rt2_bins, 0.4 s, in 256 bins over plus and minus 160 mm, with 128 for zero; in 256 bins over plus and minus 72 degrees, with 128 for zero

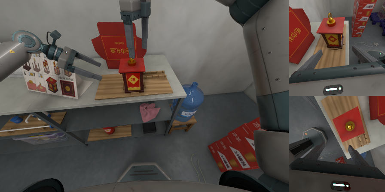R 581 9 1164, 0 0 -100, 86 -51 0, 100. L 608 237 1043, 23 -73 -64, -96 -29 0, 128. Base. Camera 134 -1 1350, 67 -2 -74, -3 -100 0

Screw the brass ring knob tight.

1 128 128 128 128 128 128 56 128 128 128 128 128 128 0 128 128 128
